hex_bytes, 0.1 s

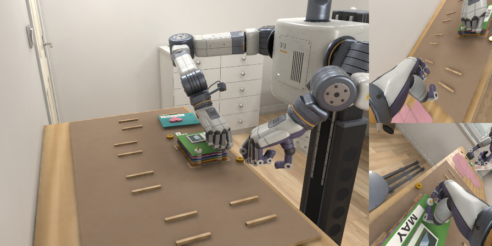R 98 472 910, 0 100 0, 58 0 -82, 16, tips 17 25 107, 17 69 107, 6 43 74, -10 41 65, -22 39 59. L 173 372 623, 0 100 0, 97 0 -25, 20, tips 17 -23 107, 17 -71 108, 6 -44 74, -10 -40 66, -21 -39 59. Base. Camera 518, -1 39 92, 100 2 0

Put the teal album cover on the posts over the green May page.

7FE8017A8800800800CE58047DE7F4800827801800800800800800800800800800800800800800800800CB6800800800800800800800800800800800800800800800800800800
